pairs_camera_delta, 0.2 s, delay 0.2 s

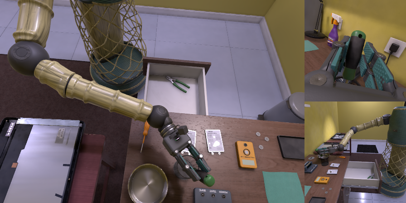R 150 224 550, 56 73 -40, -83 48 -29, 32. Camera 916, 4 -46 -89

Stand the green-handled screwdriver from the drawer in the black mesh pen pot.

position x=-1 y=+2 z=+7 rotation rx=+0.0 ry=-0.1 rz=-0.2 grip=-32
